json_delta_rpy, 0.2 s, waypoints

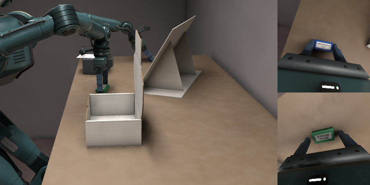R 426 53 24, 0 -1 -100, 11 99 -1, 96. L 631 574 17, 63 8 -78, 13 -99 0, 59. Base. Camera 599 -1502 500, -2 95 -31, 100 2 0

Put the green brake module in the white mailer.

{"right": {"position": {"x": -1.0, "y": 0.0, "z": -8.0}, "rotation": {"roll": 0.0, "pitch": -0.1, "yaw": 0.0}}, "left": {"position": {"x": 0.1, "y": 0.0, "z": 0.1}, "rotation": {"roll": 0.0, "pitch": -0.1, "yaw": 0.0}, "grip": 0.44}, "base": {"forward": 0.0, "left": -0.2, "turn_left": 0.0}}
